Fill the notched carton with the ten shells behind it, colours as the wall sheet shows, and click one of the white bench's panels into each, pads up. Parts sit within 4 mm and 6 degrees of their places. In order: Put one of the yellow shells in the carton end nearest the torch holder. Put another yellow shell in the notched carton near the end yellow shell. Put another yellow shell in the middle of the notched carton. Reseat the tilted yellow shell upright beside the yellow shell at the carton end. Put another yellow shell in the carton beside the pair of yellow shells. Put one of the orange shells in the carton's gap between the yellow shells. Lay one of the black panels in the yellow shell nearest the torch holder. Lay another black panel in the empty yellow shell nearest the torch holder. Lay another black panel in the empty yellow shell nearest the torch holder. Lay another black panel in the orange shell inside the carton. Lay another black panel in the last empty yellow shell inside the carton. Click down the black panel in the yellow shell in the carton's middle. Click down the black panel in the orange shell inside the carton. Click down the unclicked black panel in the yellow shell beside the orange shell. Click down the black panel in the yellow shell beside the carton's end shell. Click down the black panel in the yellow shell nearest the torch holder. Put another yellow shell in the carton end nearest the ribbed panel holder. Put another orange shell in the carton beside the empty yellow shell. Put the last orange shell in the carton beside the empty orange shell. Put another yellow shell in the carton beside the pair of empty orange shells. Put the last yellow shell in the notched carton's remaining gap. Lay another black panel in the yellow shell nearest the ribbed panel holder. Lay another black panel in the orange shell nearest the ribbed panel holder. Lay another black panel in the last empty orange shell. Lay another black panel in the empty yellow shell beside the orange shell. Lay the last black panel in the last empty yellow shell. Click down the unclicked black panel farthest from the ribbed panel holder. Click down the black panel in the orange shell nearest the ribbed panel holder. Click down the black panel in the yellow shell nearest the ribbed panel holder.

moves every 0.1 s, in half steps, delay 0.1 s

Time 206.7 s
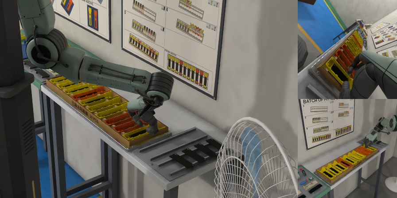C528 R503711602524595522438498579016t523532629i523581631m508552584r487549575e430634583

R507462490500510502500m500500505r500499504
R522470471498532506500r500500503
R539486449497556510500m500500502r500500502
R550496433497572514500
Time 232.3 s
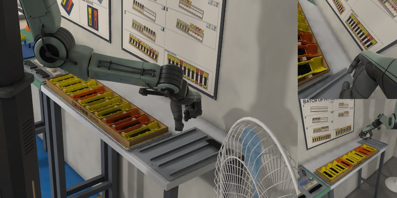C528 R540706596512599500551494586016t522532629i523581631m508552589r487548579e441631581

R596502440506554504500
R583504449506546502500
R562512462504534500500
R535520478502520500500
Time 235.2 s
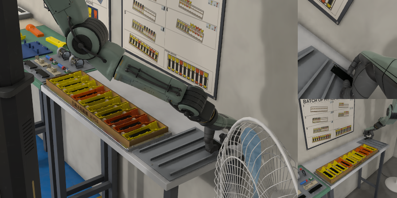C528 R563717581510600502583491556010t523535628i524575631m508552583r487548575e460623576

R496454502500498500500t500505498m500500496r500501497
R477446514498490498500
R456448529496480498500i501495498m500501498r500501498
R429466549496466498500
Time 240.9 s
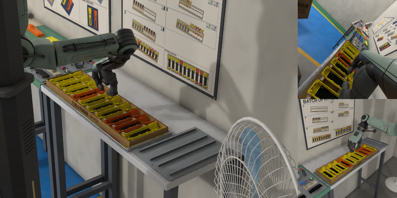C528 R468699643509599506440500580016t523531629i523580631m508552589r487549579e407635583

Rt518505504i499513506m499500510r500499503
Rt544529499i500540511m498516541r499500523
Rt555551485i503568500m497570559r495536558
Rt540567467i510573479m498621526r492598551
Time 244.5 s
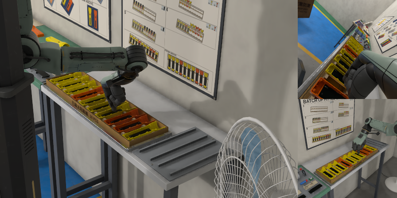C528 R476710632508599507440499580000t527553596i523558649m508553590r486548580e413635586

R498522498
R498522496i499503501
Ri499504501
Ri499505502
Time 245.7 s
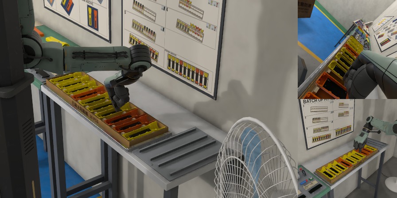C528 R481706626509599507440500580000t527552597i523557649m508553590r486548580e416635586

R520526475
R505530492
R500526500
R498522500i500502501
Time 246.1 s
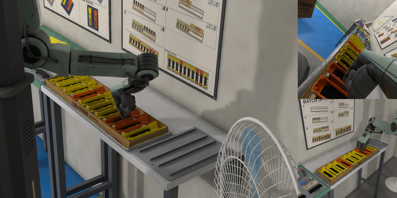C528 R484710621508599507440499580000t527552597i524555648m507553590r486548580e419635587

R498524498
R500522498
Ri499504501
hold
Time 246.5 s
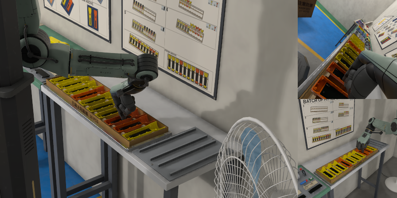C528 R484711621508599507440499580000t527552597i524555648m507553590r486548580e419635587

R500518498
R500502498
R504486494i499505502
R517470477i499505502
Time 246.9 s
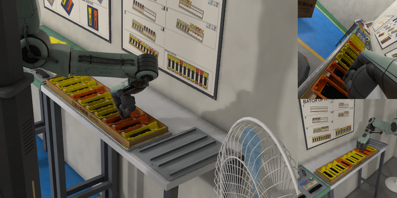C528 R484710621508599506440500580000t527552597i523556649m508553590r486548580e419635586

R529466458i499503501
R537490450i500499500
R535514454
R522526473
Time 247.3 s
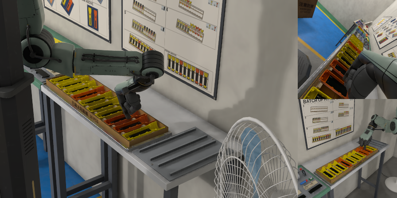C528 R491706612508599507440499580000t527553596i523559649m508553590r486548580e425635586

R507530492
R498526500
R498522500i500499500
hold
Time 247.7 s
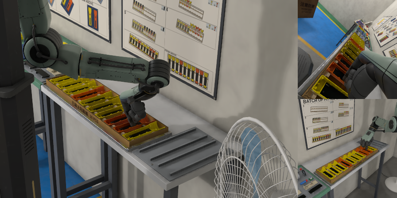C528 R493710610508599507440499580000t527553596i523556648m508553590r486548580e427634586

R500520498i500502501
hold
Ri499503501
Ri499504501
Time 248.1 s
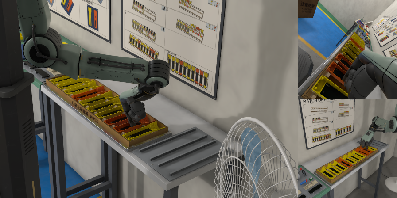C528 R493711610508599507440499580000t527552597i524555648m507553590r486548580e427634586

R500512498
R500496498i499505502
R507478490
R524466470
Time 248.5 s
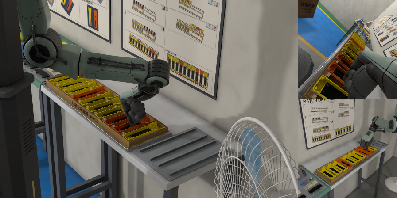C528 R493710609508599506440500580000t527552597i523558649m507553590r486548580e427635586

R533474454i500499500
R537500450
R531522460i500498499
R517530481
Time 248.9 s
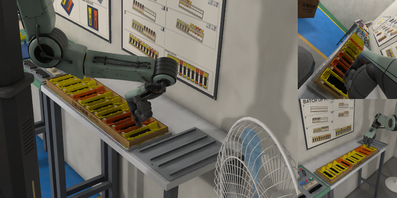C528 R500707600508599507440499580000t527553596i523558649m507553590r486548580e435633583

R504528496
R498524502i500502501
R498522500
hold
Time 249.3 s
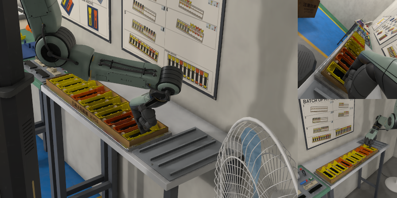C528 R501711599508599507440499580000t527552597i524555648m507553590r486548580e437632583

hold
R500498500i499504501
R498472498498502500500
R502436496500508500500
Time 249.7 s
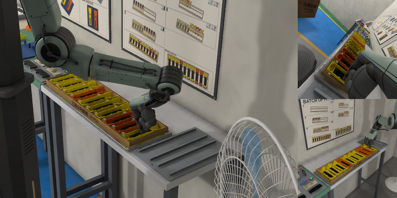C528 R501710598508599506440500580000t527552597i523557649m507553590r486548580e435633583

R501414488502516500500i500502501
R504418468506540502500i500501501
R511430447512564501500
R512442441512570501500i500499500
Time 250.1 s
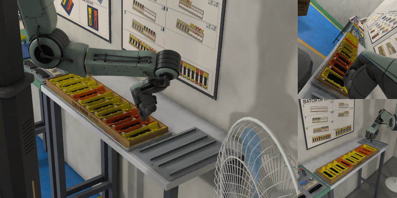C528 R502693593509599507460497592000t527553597i523558649m507553590r486548580e429634582

R511452447512564501500
R508464461508548499500
R504476476504532500500
R501490490502516500500
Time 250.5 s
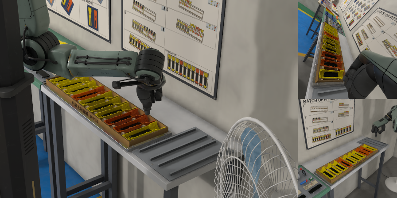C528 R504683583513599510503489599000t527553596i523557649m507553590r486548580e423635581

hold
hold
Rt500501502i499504501
R500498500t499498521i499520505m500501513r500499506
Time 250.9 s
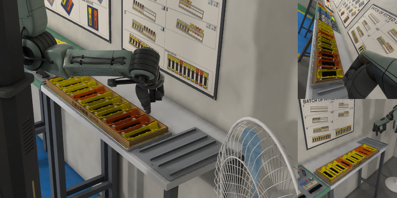C528 R505682582513599511505489599000t527553596i523558649m507553590r486548580e423635581

Rt496478545i500540505m499511537r499501528
R500500500t494451548i503550501m498545554r498532558
Rt494439528i505545496m498569543r498563557
Rt497457508i504532495m499559521r498573533
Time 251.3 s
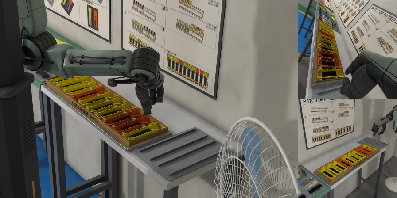C528 R505682582514599510505489599050t522520647i524601654m506579640r485562628e423635581

Rt499480498m500528502r500540509
Rt499493498m500510499r500519498
Rm500504500r500509498
hold
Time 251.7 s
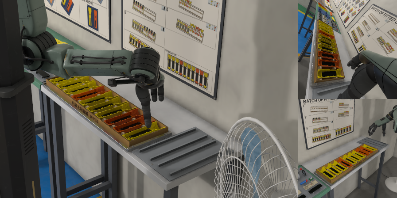C528 R505682582514599511505489599115t520489648i527623650m505624649r484621646e423635581

hold
hold
hold
hold
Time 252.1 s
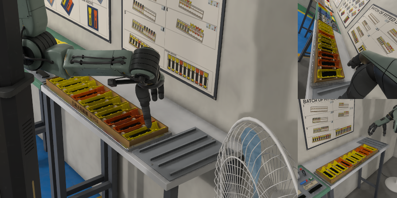C528 R505682582514599511505489599115t519487647i527623650m505626650r484626645e423635581

hold
hold
hold
hold
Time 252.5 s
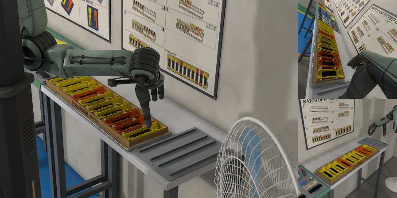C528 R505682582514599511505489599115t519487647i527623650m505626650r484627645e423635581

hold
hold
hold
hold
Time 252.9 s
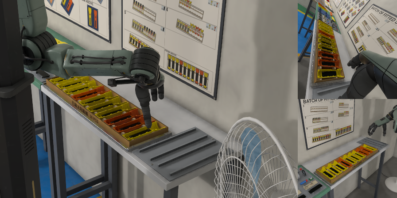C528 R505682582514599511505489599115t519487647i527623650m505626650r484627645e423635581

done
